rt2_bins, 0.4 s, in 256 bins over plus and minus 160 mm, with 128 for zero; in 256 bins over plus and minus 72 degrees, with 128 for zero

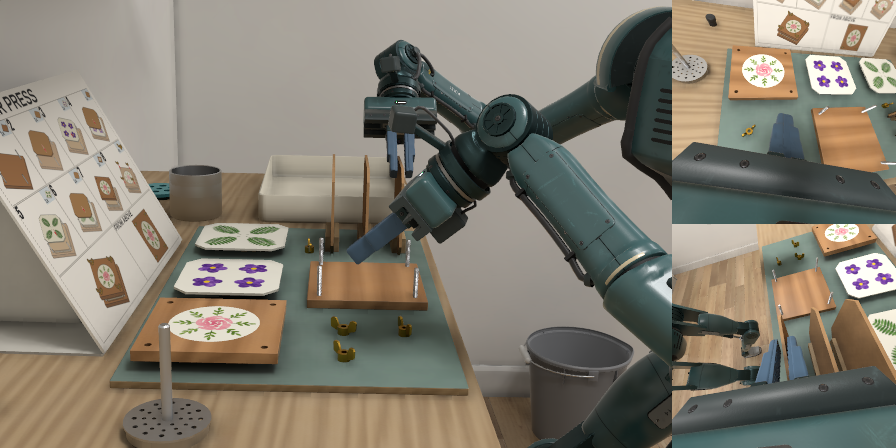R 429 -184 133, 0 74 -67, 100 0 -1, 12. L 498 169 116, 71 -19 -67, -26 -97 0, 0. Base. Camera 530 1041 392, 0 -96 -27, -100 0 2

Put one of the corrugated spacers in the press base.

0 128 128 130 128 128 128 254 128 128 128 128 128 128 255 128 128 128
